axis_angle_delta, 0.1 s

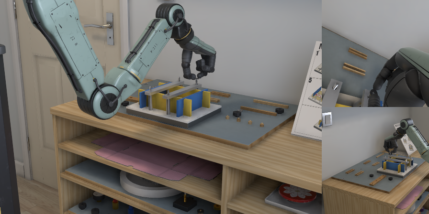R 642 -11 121, 4 0 -100, 99 -13 4, 3, tips 22 39 129, 25 69 131, 8 53 81, -13 49 72. Base. Camera -442 -1012 495, 64 70 -31, 74 -68 0

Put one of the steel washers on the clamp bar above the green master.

position: 0.1 0.0 -0.4; gripper: 0.0; thumb: 0.0 0.4 -0.2; index: 0.1 -0.4 -0.2; middle: 0.0 0.0 0.0; ring: 0.0 0.0 0.0
base: 0.0 0.0 0.0
